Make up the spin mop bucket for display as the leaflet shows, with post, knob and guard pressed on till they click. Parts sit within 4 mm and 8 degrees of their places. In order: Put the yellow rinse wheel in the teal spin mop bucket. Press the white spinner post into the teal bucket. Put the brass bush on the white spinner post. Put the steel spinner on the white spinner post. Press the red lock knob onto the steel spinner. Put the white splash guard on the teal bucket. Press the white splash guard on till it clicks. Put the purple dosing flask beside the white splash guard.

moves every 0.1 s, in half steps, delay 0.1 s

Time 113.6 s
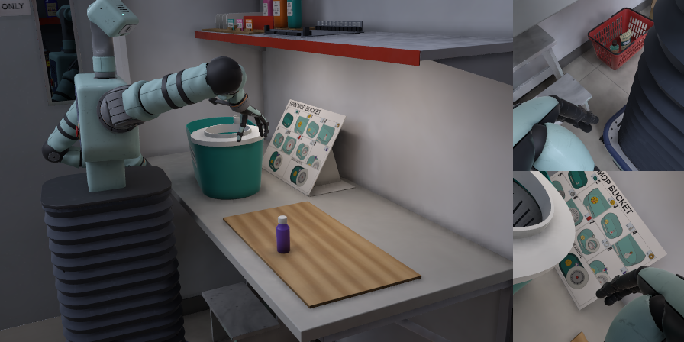C517 R497597671500600501576499565081t513485601i518582605m503584605e481537582 L384680728462577449413451492081t513510603i518411604m503410605e314615729

R523520401498522500500t500512502i500496500m500495500
R521520401498522500500t500510501m500497500
R519522401500522502500i500498500
R519522401500524500500t500506500m500498500
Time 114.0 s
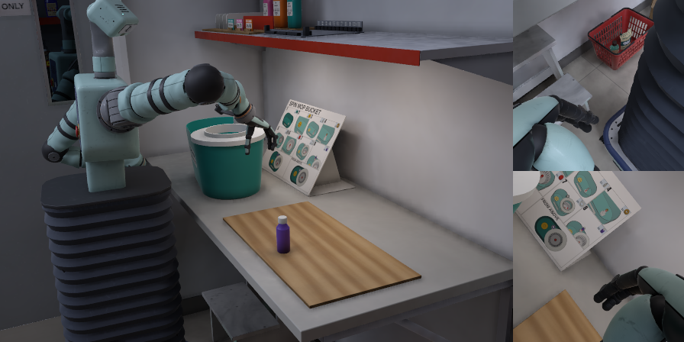C517 R502602649500600501586499552067t513497604i518576605m504577605e471539565 L384680728462577449413451492081t513510603i518411604m503410605e314615729

R519522401498522500500t500504501i500497500
R517522402498522500500t500513501i500492500m500495500
R519522403498522500500t500502500i500501500m500499500
R519522403498522500500i500502500m500501500
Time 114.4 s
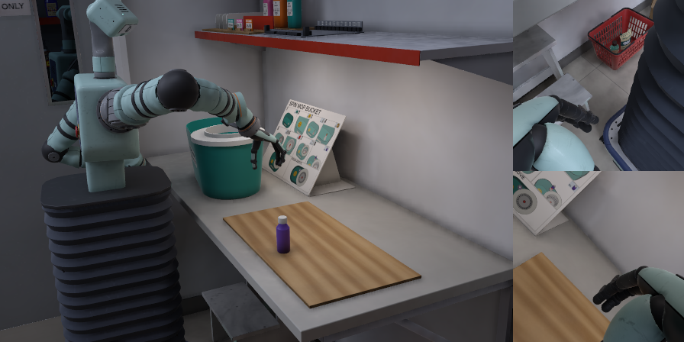C517 R507607626500600501593500536057t513504605i518572605m504574605e458540552 L384680728462577449413451492081t513510603i518411604m503410605e314615729

R519522401500522500500i500504500m500502500
R519520403500522500500
R519522403498522500500
R520528405498522500500
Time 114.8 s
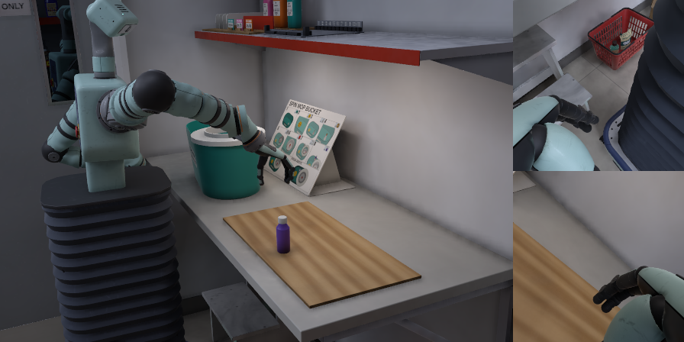C517 R512613605500600501598500520058t513504604i518574605m504574605e446539546 L384680728462577449413451492081t513510603i518411604m503410605e314615729

R518534414500522500500
R512544440500516500500
R507546470498508500500
R502528490498504500500
